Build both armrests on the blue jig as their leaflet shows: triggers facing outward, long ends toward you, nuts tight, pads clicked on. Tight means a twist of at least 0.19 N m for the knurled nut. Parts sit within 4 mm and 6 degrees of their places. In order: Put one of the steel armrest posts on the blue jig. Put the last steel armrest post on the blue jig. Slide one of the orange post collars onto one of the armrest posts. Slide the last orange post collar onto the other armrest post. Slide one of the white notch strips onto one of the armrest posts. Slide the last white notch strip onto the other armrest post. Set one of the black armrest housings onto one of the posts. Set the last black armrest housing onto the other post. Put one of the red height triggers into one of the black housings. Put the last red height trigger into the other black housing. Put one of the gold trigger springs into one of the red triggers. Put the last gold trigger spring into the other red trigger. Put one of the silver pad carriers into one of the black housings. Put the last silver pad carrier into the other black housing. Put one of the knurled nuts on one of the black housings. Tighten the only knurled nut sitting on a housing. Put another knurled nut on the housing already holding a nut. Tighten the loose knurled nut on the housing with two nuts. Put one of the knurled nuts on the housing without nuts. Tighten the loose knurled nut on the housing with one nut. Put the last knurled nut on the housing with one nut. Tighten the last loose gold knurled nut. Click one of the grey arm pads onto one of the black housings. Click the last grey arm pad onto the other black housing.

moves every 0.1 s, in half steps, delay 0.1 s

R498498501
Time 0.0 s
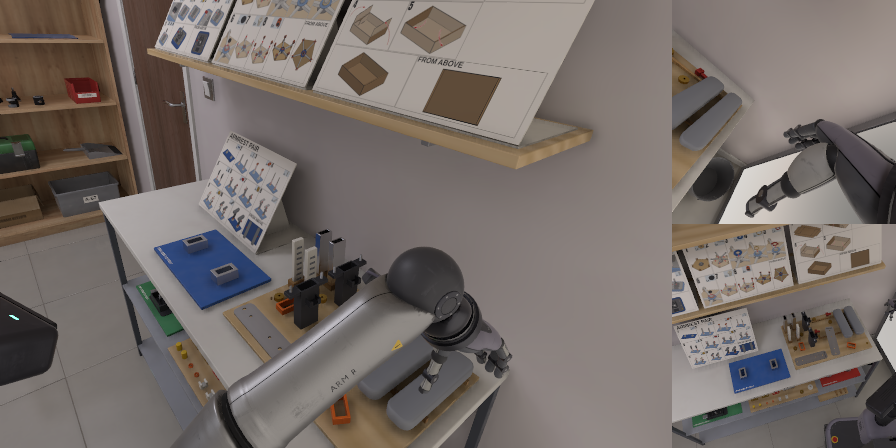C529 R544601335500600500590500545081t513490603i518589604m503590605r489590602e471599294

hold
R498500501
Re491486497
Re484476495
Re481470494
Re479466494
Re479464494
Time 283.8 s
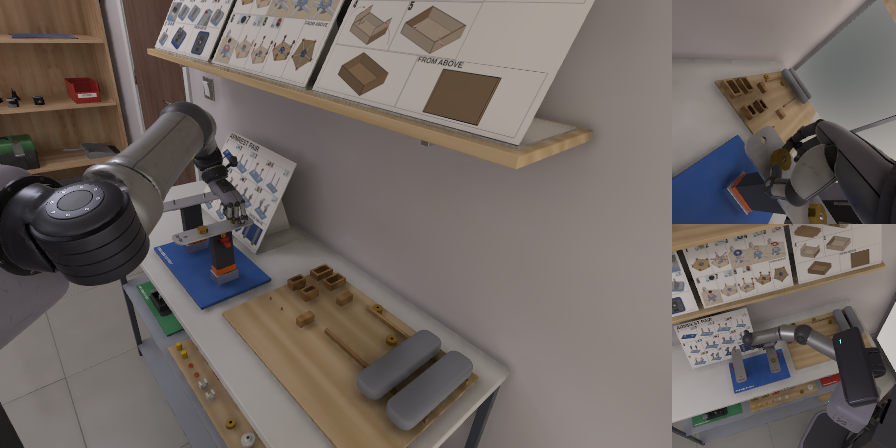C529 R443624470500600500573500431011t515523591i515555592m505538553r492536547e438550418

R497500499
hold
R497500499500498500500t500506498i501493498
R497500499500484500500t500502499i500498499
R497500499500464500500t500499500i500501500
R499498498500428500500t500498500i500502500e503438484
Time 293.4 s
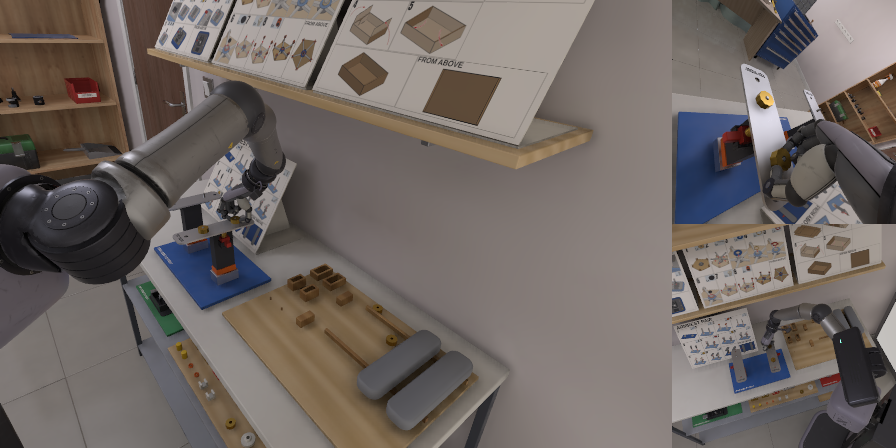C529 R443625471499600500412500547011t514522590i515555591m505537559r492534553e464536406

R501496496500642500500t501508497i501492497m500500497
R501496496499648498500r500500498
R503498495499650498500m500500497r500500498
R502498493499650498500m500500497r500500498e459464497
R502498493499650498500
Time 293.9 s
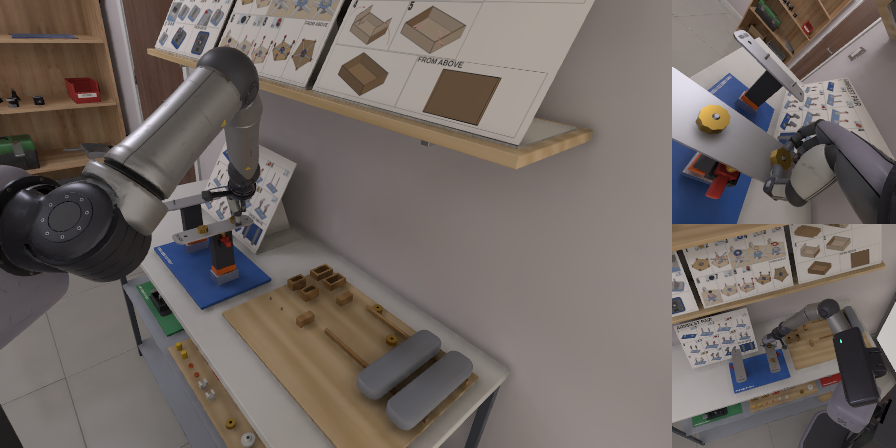C529 R443624471499600500482500598011t514523590i515555592m506537556r492534551e460525401

R502498493499650498500m500500498r500500498
R500498494499650498500e408498533
R496498495501650497500
R496498495499650498500m500501499r500501499
R494498494500650500500
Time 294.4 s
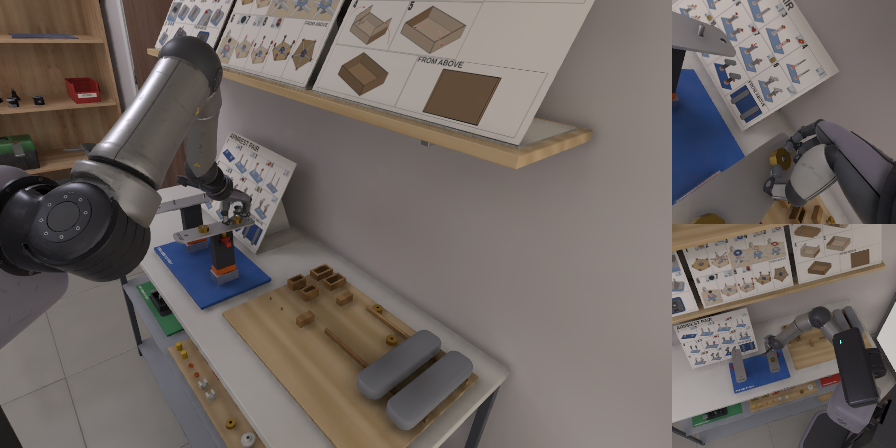C529 R444624471500600501575500566011t514523591i515555592m506537554r492534549e445525407

R492498494500650500500
R491498497500648500500r500501499
R489498497500648500500
R489498499501648502500
R491498499501642502500
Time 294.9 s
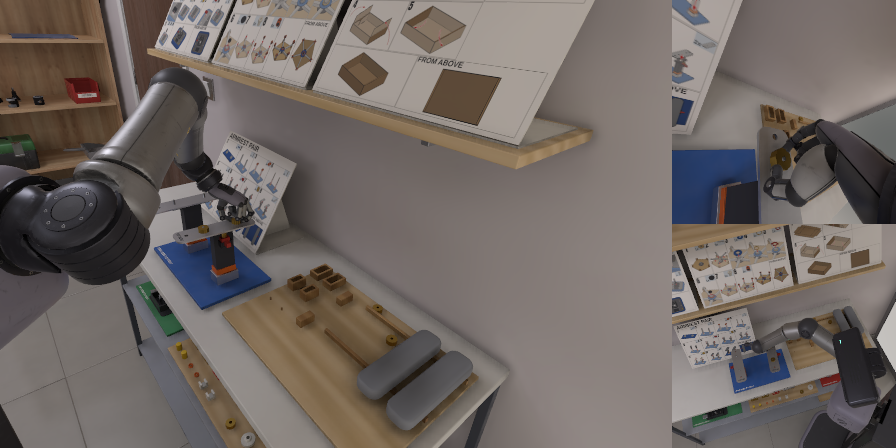C529 R444624470501600500596499471011t514523591i515555592m506538553r492535547e437540415

R493498498499604503500
R493498498499560503500
R495498497
hold
hold
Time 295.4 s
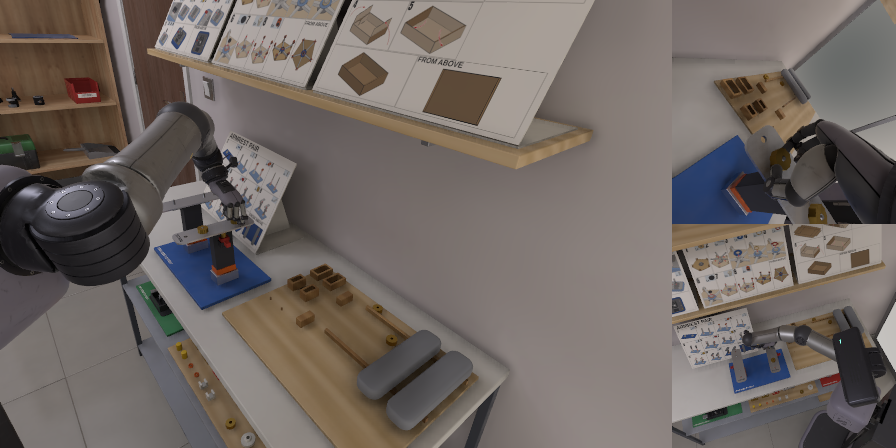C529 R443624470500600500573500431011t514523591i515555592m506538553r492536547e436550418

hold
R497500499502484499500t500506498i501493498r500501500
R497500499502464499500t500502499i500498499r500501500e496466493
R499500498502428499500t500499500i500501500r500499500
R500498500500394500500t500498500i500502500r500499500
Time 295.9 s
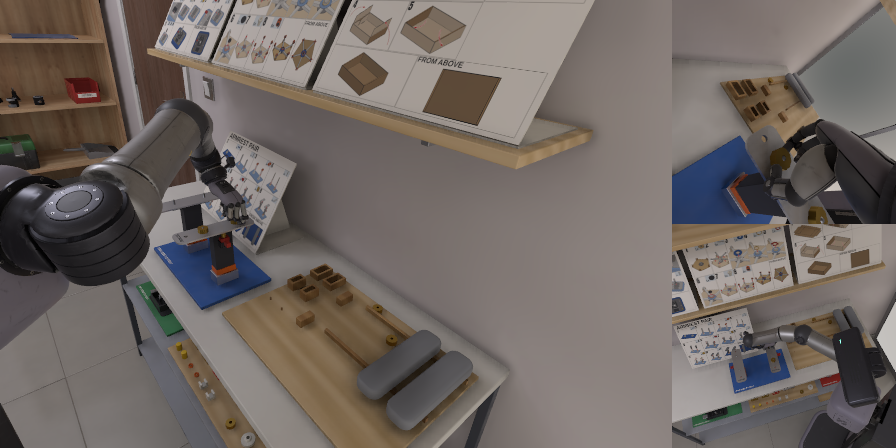C529 R443625470500600500583500444012t515522591i514556592m506538553r492536547e436546418

R502496499499368498500t499496501i500503500
R501496497499356498500t499495501i500504500
R499496496500352500500t499496500e527410455
R497498497500352500500
R497498497498352501500t500501499m500499503r500499503
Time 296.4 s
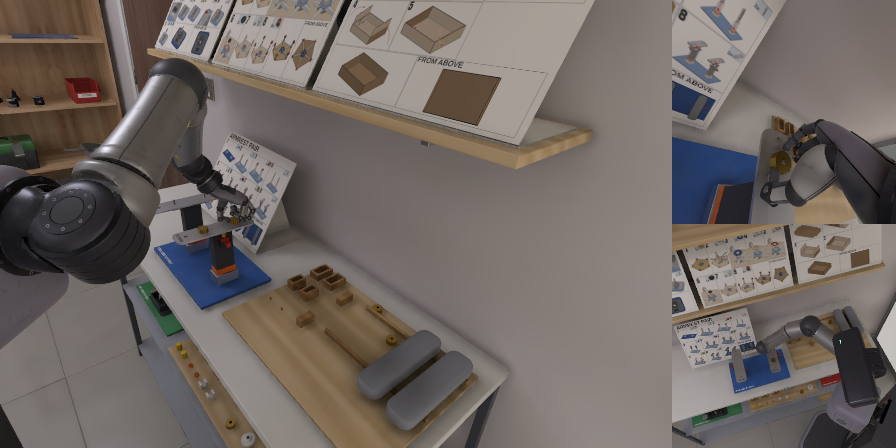C529 R444624471501600501594499534020t514517591i514560592m506538553r492535547e440529410

R494500496498350501500m500499506r500499504
R494500496498350501500m500499506r500499505
R494500496498350501500r500500504
R496500495498352501500m500500502
R498500494499352498500r500500501
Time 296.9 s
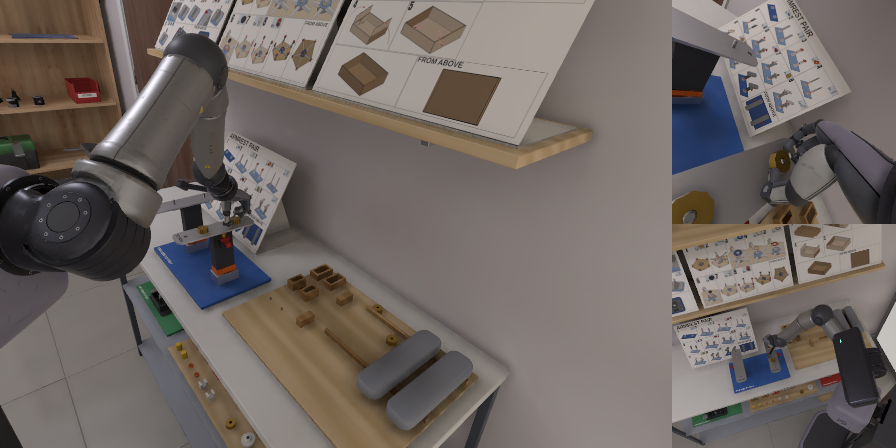C529 R443624471500600500520500598018t514518590i514561592m506537560r492534553e454523402

R499500496500352500500m500500501r500500501
R501500497500352500500m500500502r500500501e556542498
R502500499500350500500r500500502
R502498499502350499500
R502498499500352500500
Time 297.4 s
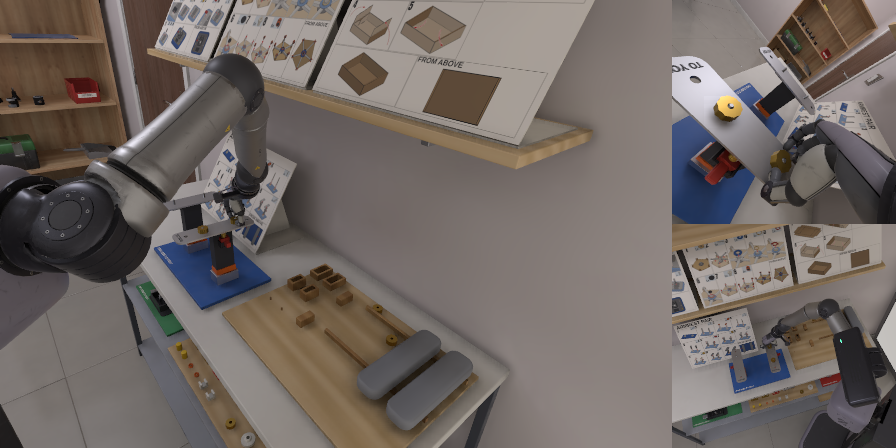C529 R443624471500600500426500568018t514518590i514561592m505537562r492534555e465531402

R501498497500360500500
R503500495497398499500
hold
R498498494498476501500
hold
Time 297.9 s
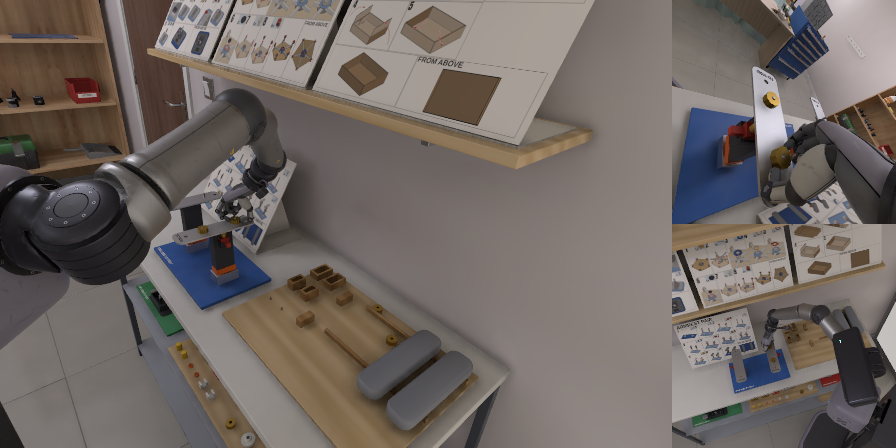C529 R443625471500600500400500510018t514518590i514561592m505537562r492534555e463542409

hold
hold
R496498499500502500500t500504500i500495500
R496498499500506500500t500505500
R496498499502508499500i500494500
R497498499502512499500i501494500
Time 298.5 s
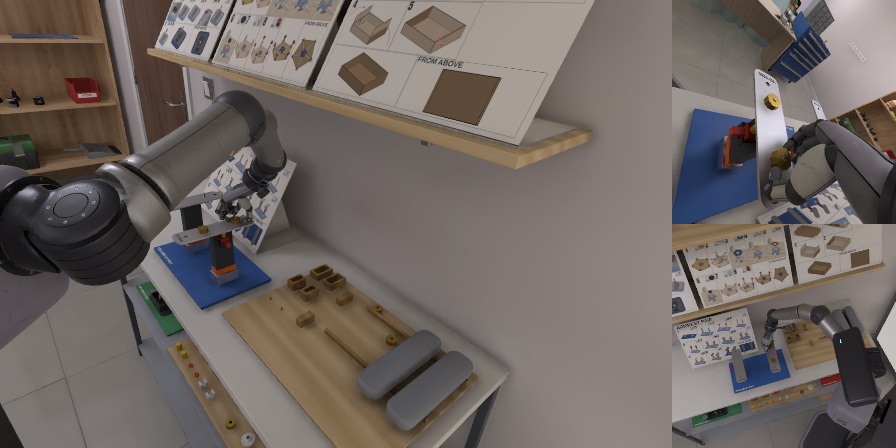C529 R443625471500600500401500510013t514521591i514556592m505537562r492534555e463542409

R497498499500516500500t500499500i500498499e498484494
R497498499500526500500t500502498i501496497m500500499r500500499
R497498499500560500500t501506497i501494496m500500497r500500497
R499498498500598500500t501508497i501493496
R499496496500628500500t501508498i501492497m500500497
